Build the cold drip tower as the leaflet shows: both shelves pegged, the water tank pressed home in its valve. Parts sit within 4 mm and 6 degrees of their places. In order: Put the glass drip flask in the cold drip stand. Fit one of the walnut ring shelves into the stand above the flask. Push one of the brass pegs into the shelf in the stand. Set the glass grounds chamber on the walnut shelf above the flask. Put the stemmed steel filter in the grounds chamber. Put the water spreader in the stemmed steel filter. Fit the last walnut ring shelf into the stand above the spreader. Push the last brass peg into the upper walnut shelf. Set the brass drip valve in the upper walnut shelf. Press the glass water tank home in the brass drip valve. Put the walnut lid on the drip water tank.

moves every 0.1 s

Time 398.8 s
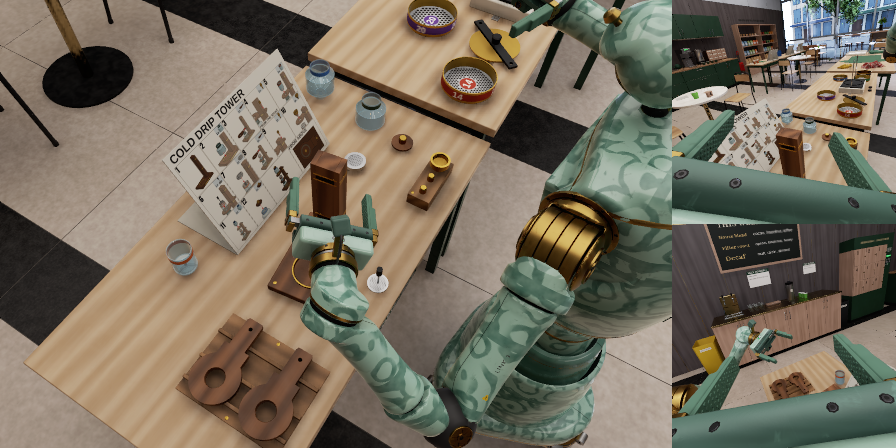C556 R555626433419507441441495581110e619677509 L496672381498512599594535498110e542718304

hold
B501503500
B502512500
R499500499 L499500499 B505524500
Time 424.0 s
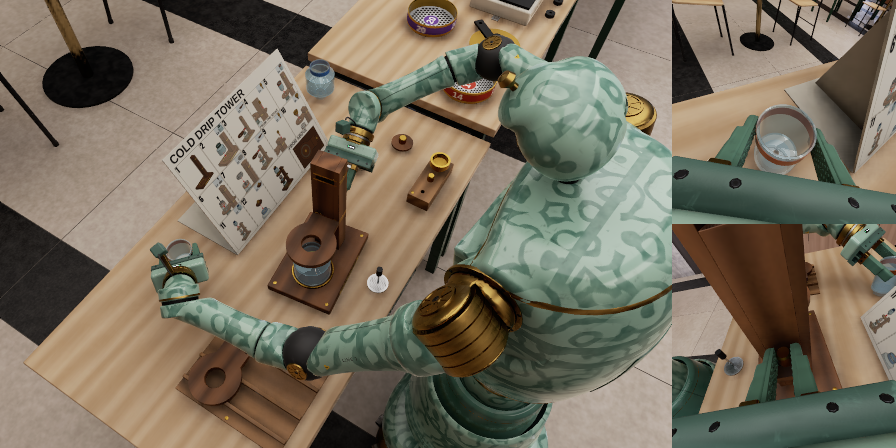C556 R499747432464550421409500542017e584689480 L409769410475552581596500529057e487728334

hold
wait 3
R500500500500500499511
hold
hold
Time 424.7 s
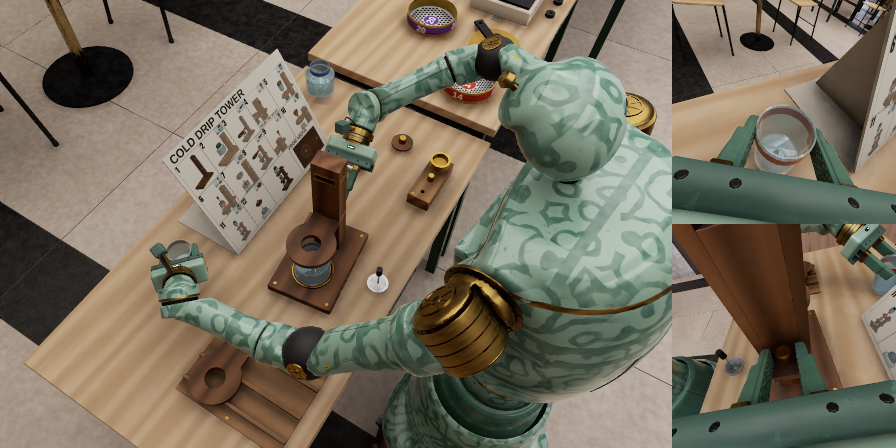C556 R499747432464550421409501542028e584689479 L409769410475552581596500530057e487728334

hold
R502498502 L500496500
R504495506 L500490500
R507491512 L506479500500503501500
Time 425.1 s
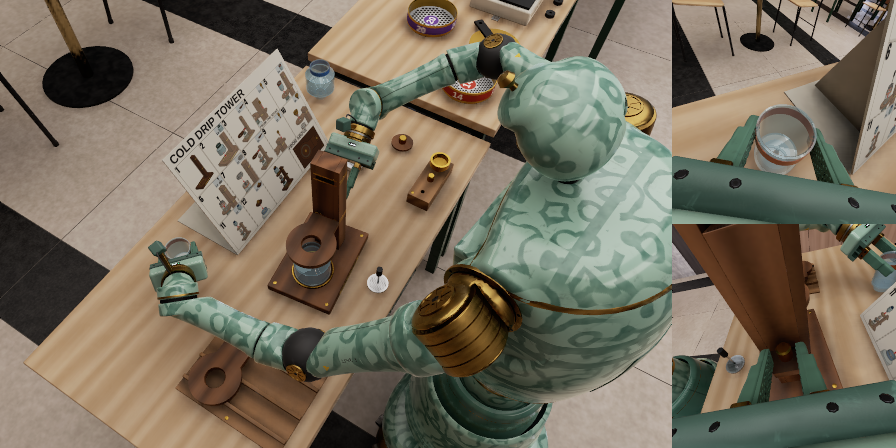C556 R499746433464550421409501542028e585688480 L409767410475552581596500530057e487728334

R510489517500501501500 L515468500500507500500e502504487
R515491515500505500500 L525462500500512500500
R519497507500510500500 L534461500500516500500
R521504498501513500504 L539463500501518500500
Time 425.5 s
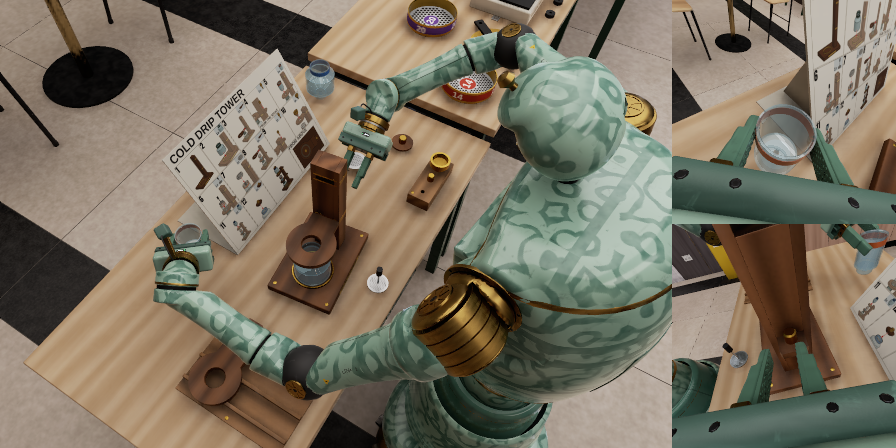C556 R506743439456550426414500551028e594686485 L420751410490553584599500511057e487729326

R523510491501516500500e533497511 L541466500501519500500
R524514482500516499500 L542468500501520500500
R524518473500515499500 L545470499500520500500
R521520466501514500500 L546472498500519500500e497495490
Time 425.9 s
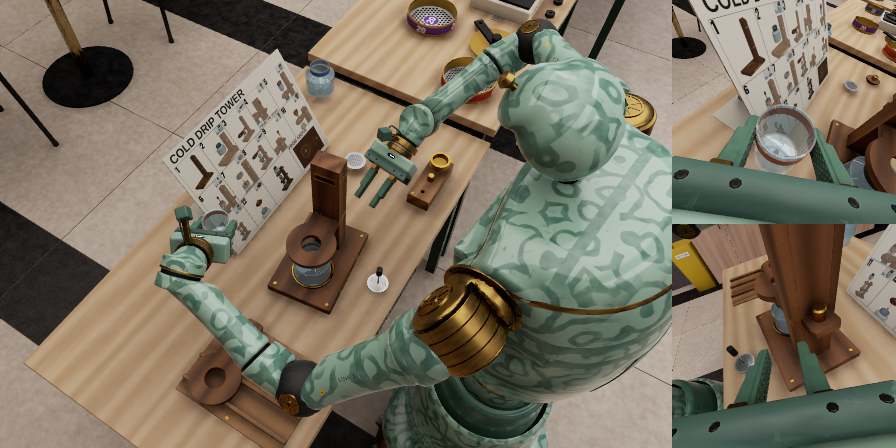C556 R516751429441551438428501570032e606685488 L439738410514553584599501483057e485727319

R519520462502512499500 L547474497501519499500
R518518460502511498500 L548478497501519499500
R517515460502511497500e467496491 L548482496500520500500
R516513463503512497500e466503488 L547486496500520500500
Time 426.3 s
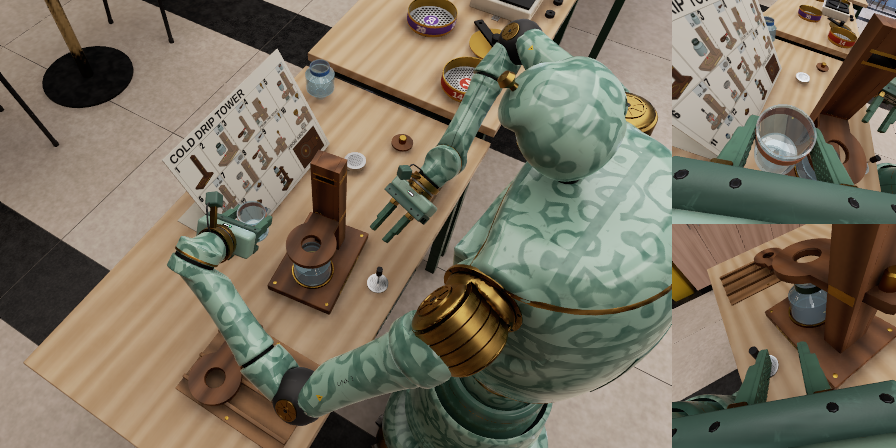C556 R523757414433554449439501580032e597684486 L457730409534553578592500460057e484725315

R517512466504512497500e470513486 L545490496501519500500
R514509472503509497500e481520488 L543495495501519500500
R509505481502506498500e492520491 L541499495500519500500
R505502490501504499500e497513495 L537502495500518499500
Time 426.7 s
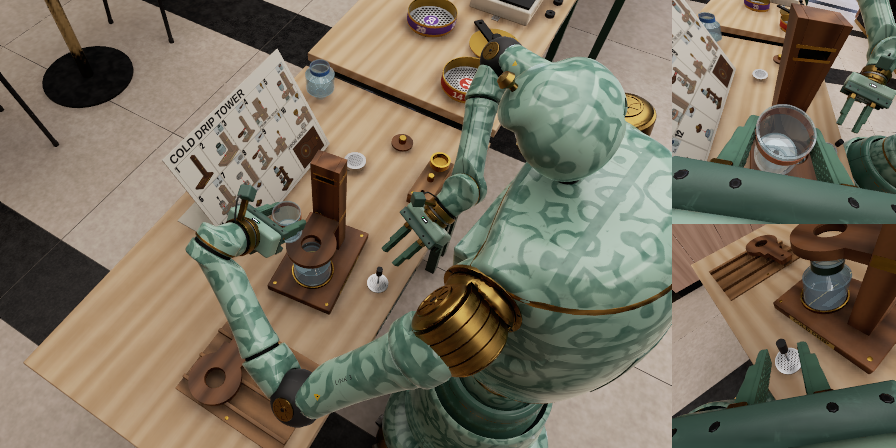C556 R529761401430559461452500588032e588691481 L477728407556553564575500434057e483725314

Re499506497 L533505495501517499500
R500500499 L525506496501514500500
L516505498500509500500
L509503498500505500500
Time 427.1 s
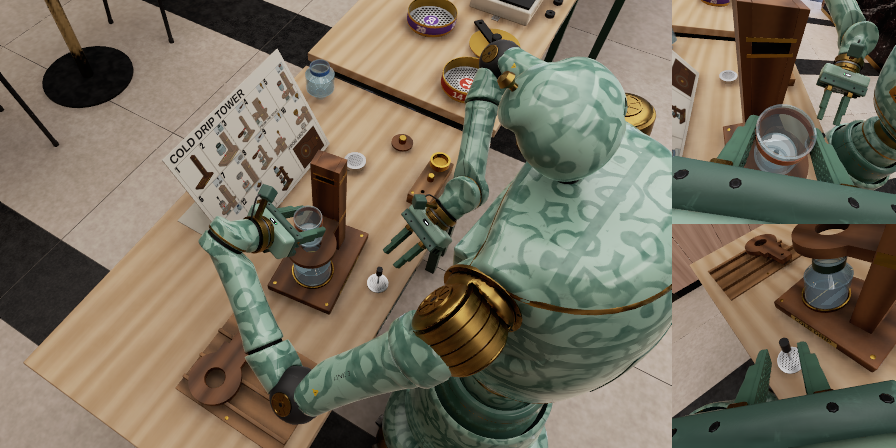C556 R529762400429559462453500588032e588693481 L487731405567553553562500422057e483724315

hold
hold
hold
R495504497 L500503500
R490509494 L500507500
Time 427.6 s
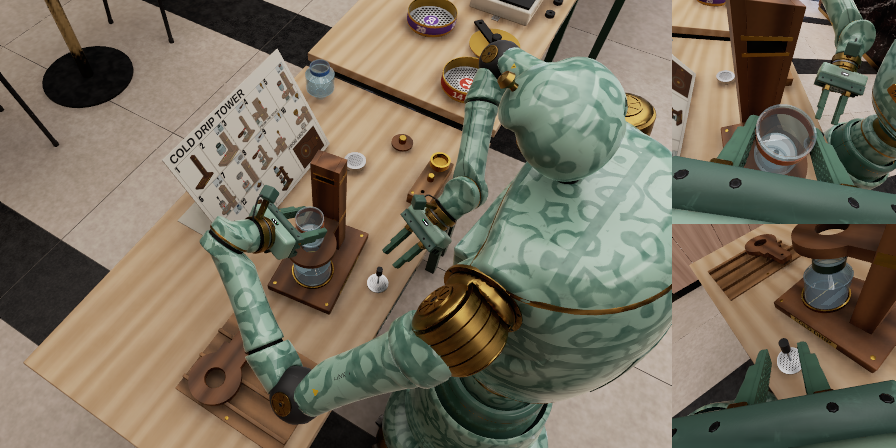C556 R528762400429559462453500588032e587693480 L487732405567553552561500421057e483725315

R487511492 L500509500
R487512491 L500509500
R489509493 L501510500
R493506496 L501510500
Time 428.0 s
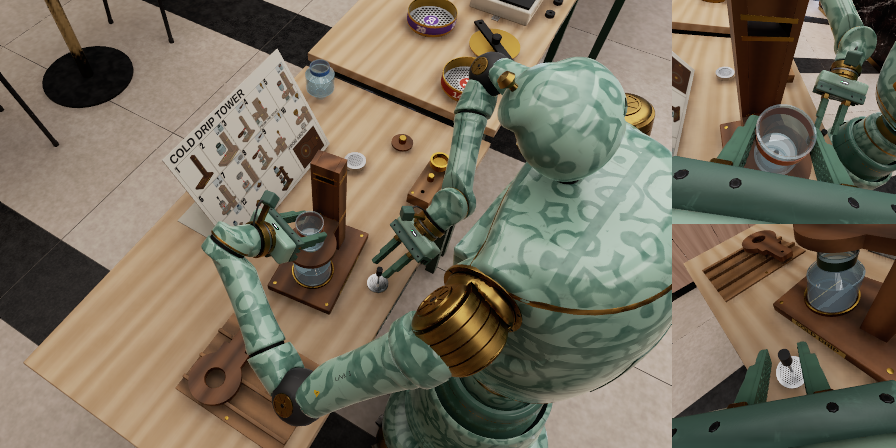C556 R523767397429559462453500588032e582697476 L487736405567552552561500421057e484726315

R497503498 L501508500
L500505500
L500502500
hold
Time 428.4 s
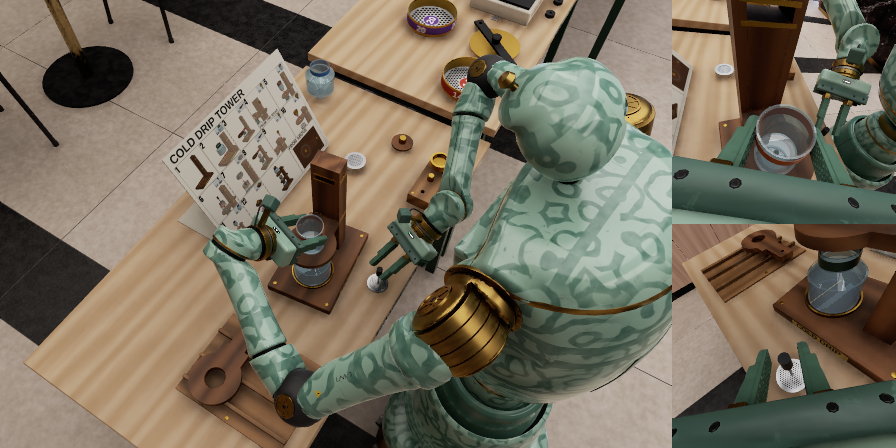C556 R522768396429559462453500588032e582698475 L487739405567552552561500421057e484726314

hold
R500499500500500500468
hold
hold
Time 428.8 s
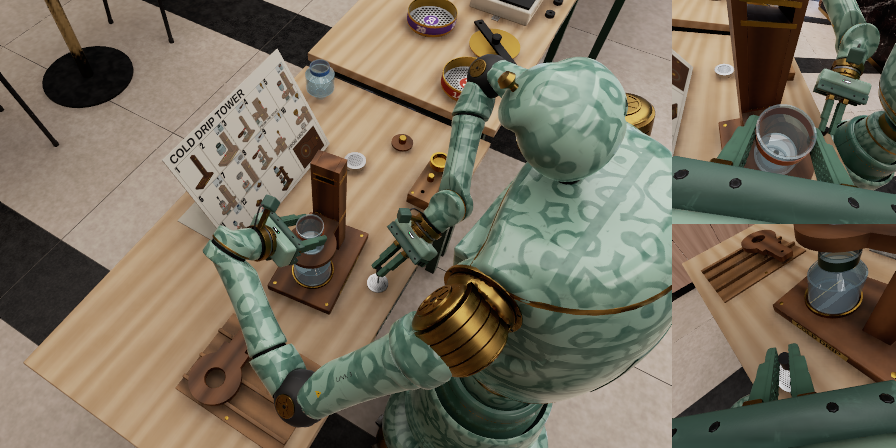C556 R522768396429559462453500588012e582698475 L487739405567552552561500421057e484726314

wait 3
L501501500500500500514
hold
R501500500
L500499500
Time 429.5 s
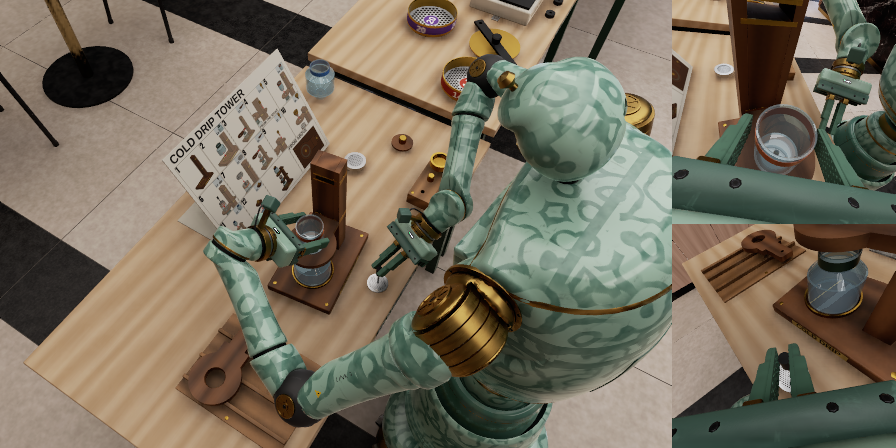C556 R522768396429559462453500588012e582698475 L487739405567552552561500421071e484726314

R501496500 L498497498
R500490500 L494495495
R498480501500502500500 L488492490
R496468503500505500500 L481489484e494491492
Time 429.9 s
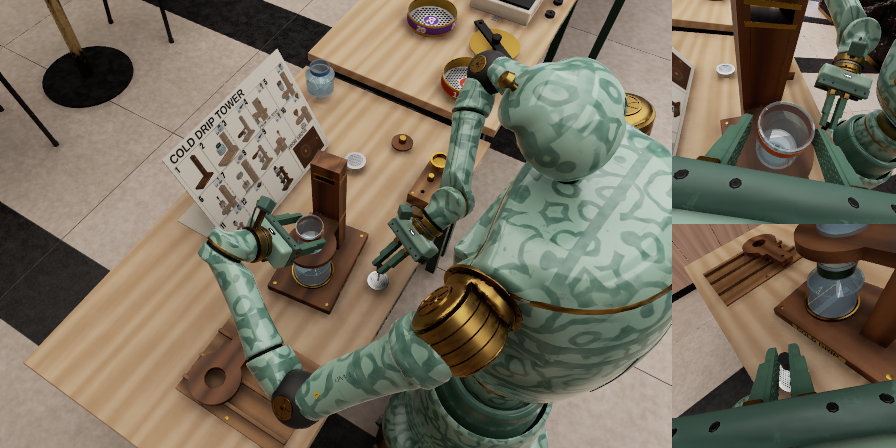C556 R521763397429559462454500589012e581695476 L484737403567552552561500421071e483725313

R493458506500508500500 L475493477499498501513
R489452509500511500500 L470503470499497501500
R487450510501513500500 L467512467499497501500
R486450509501514500500 L467516466500496501500
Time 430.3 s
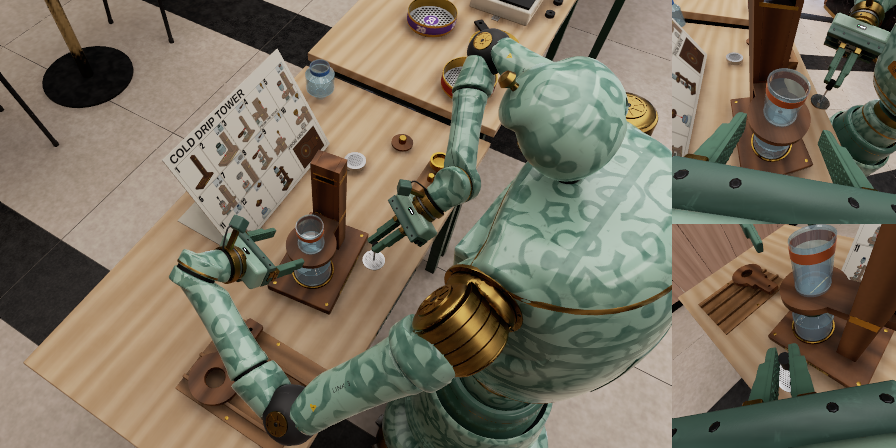C556 R517744400424560474468500595012e579682478 L472738391565553554564500423084e480719305

R485451509500514500500 L469519466500496500500e500493482
R484451509500513501500 L471522466499496500500e501495485
R481452508500513501500 L472524467499495501500
R477454507500514500500 L473525466499494501500
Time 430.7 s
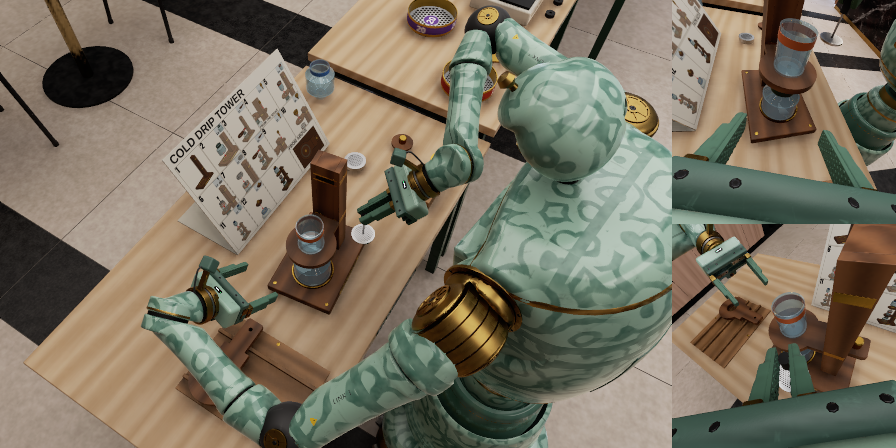C556 R510722404420559490487500599012e574667476 L458747376561554558569500428084e480716298

R470462504500515500500 L474526465499494501500
R463473502501516500500 L476526465499493501500
R460487500501517500500 L477526464499492501500
R461499498500516500500 L478526463499492501500
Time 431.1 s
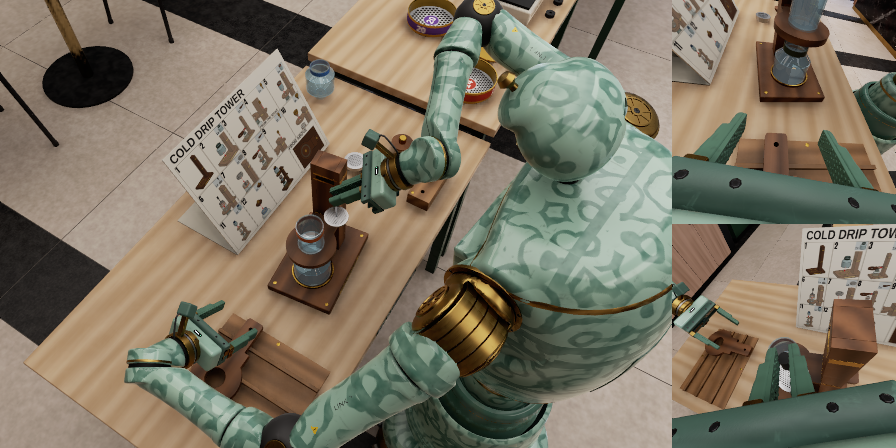C556 R495710406421560509511500599012e564657465 L447759361554555564577500436084e481714293

R468506497500513501500 L480525464498492501500
R478507498500508501500 L482522467498492501500
R488505499500504501500 L486517473498493501500
L492511482499495501500
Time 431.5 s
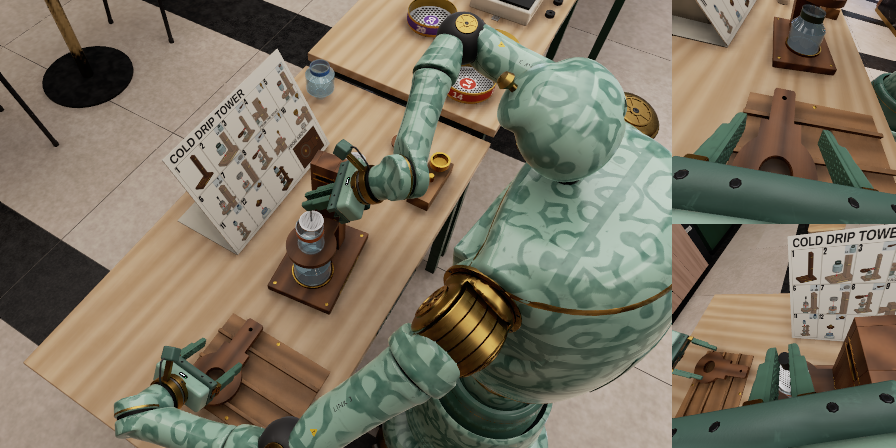C556 R484713405422559520525500597012e557659456 L439768346546557569583500445084e481713292

L496506491499497501500
R501500500500500500500 L498502497
hold
L501500500
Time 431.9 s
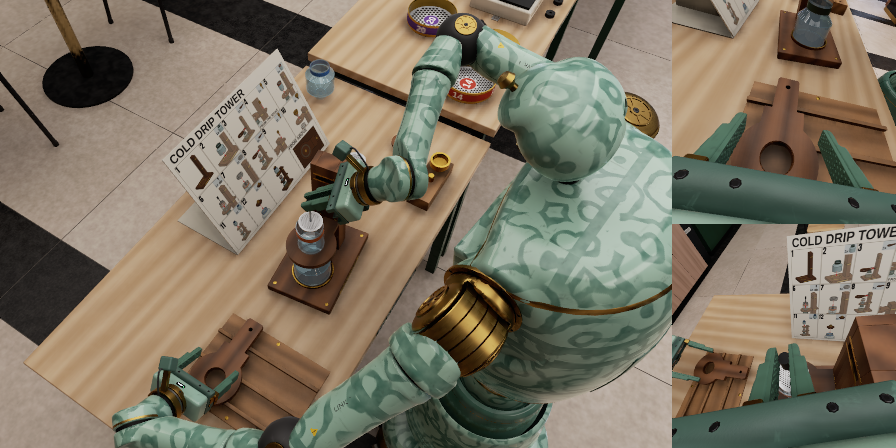C556 R484713405422559520525500597012e557659456 L438770344543558569585500447084e481713292

hold
R500501499
R499503498
R499506498
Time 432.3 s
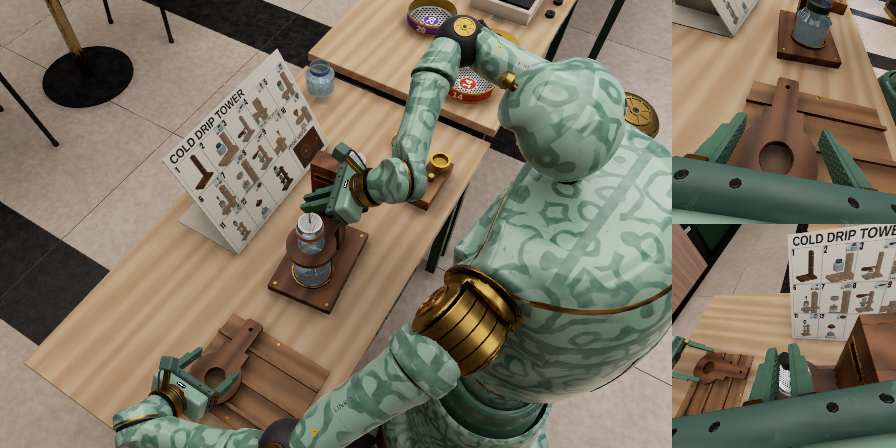C556 R484714404422559520525500597012e556660456 L438770344543558569585500447084e481713292

R500509499
R501513500
R501518500
R501522500
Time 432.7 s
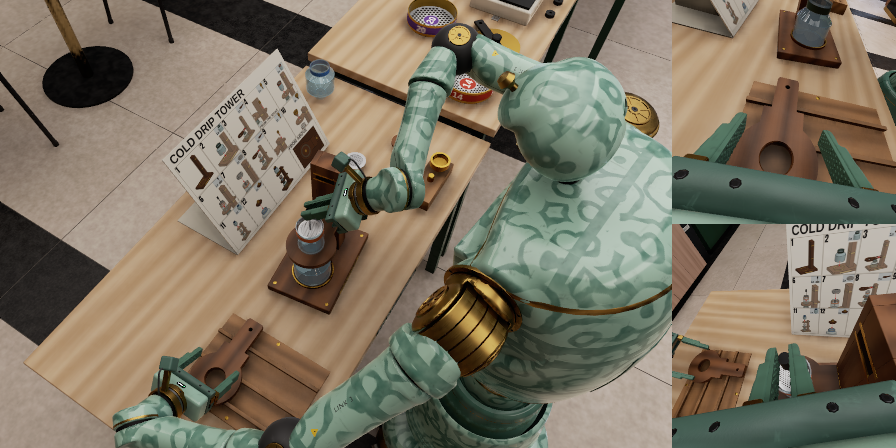C556 R484721404422559520525500597012e555663455 L438770344543558569585500447084e481713292

R501523500
R501522500
R501519500
R501514501
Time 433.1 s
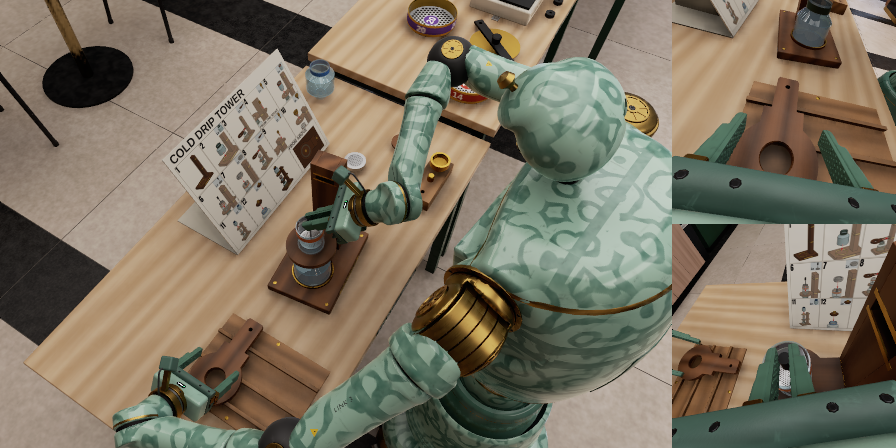C556 R484730404422559520525500597012e554670455 L438770344543558569585500447084e481713292

R500509500
R500505500
hold
hold
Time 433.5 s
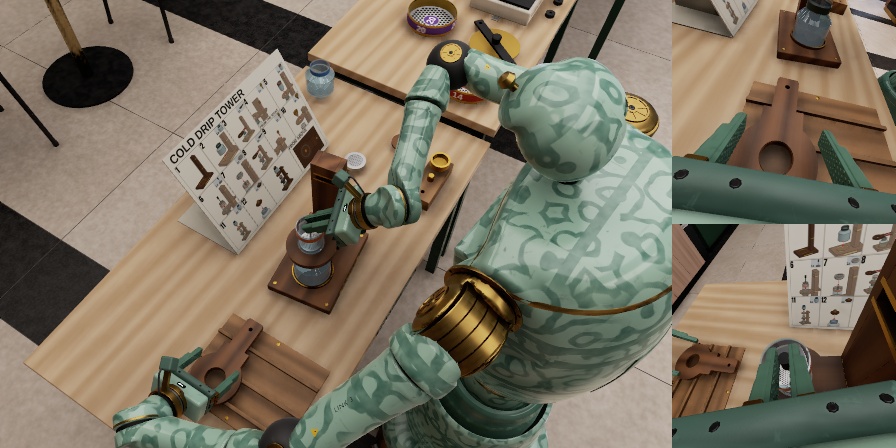C556 R484732404422559520525500597012e554672454 L438770344543558569585500447084e481713292

R501501500500500499510
R501501500500500499509
hold
hold
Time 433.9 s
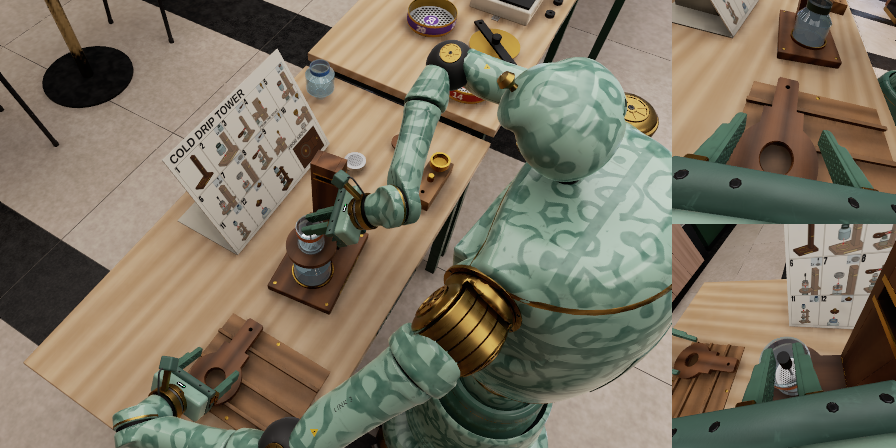C556 R484732404422560520525500597021e554672454 L438770344543558569585500447084e481713292

R504497500
R509493498
R513485496
R515476493e501481500
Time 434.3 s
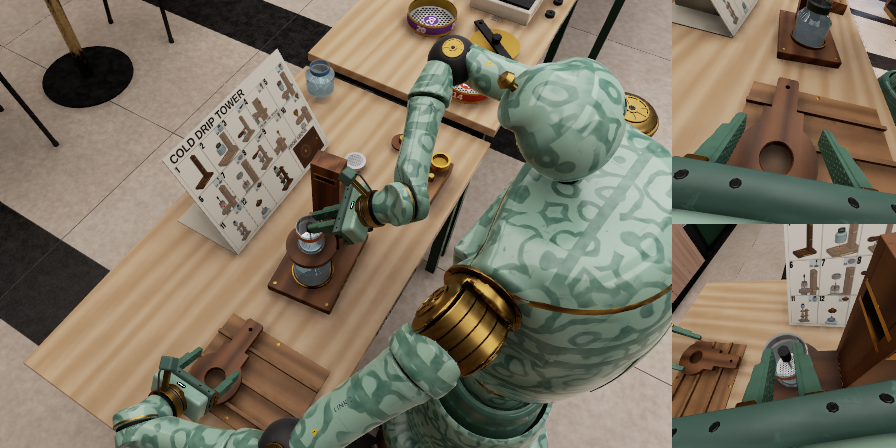C556 R488728403422560520525500597021e555670455 L438770344543558569585500447084e481713292

R510465492500500501516
R501455493500501502500
R493450501500502502527
R490451513501502501500
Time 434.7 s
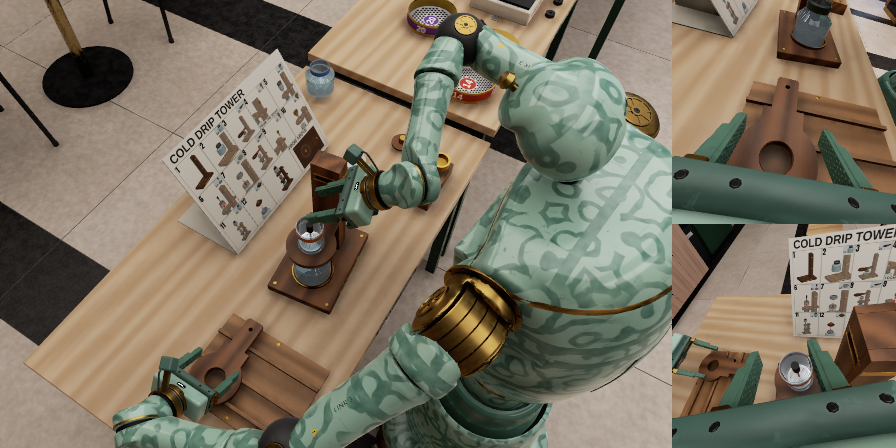C556 R487708402421558522527500596053e556658455 L438770344543558569585500447084e481713292

R490457528501503501516
R492468541500504501500
R495480549500505501509
R498490554500505500500
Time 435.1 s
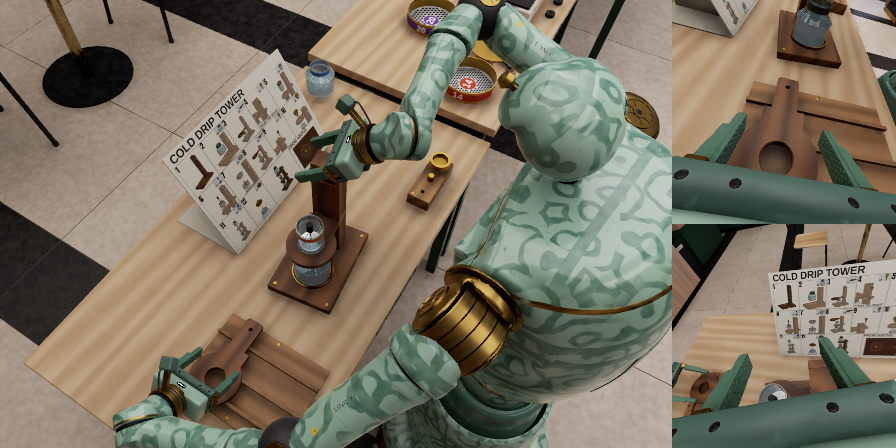C556 R485696421422557527532500595078e565651464 L438770344543558569585500447084e481713292

R502499555500505500500
R505507554500505500500
R507514553500505500500
R509520550500505500500
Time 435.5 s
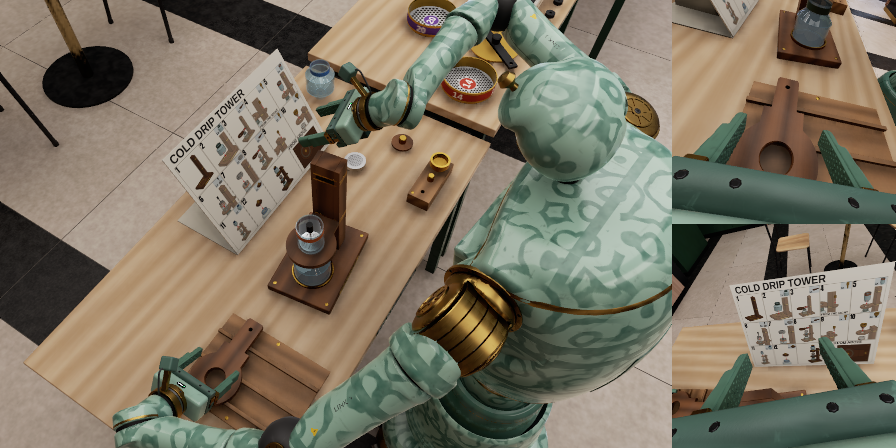C556 R487700445425557532539500592078e577655476 L438770344543558569585500447084e481713292

R511526547500504500500
R513531543500504500500
R514534539500503500500
R515537536500503500500
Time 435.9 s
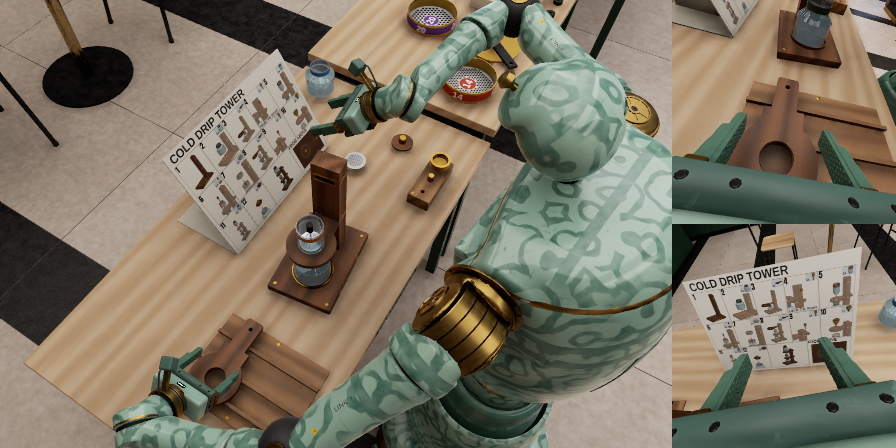C556 R493714463427558536544500590078e589665484 L438770344543558569585500447084e481713292

R517540532
R518543528500502500500
R519545525500502500500
R519546522500502501500
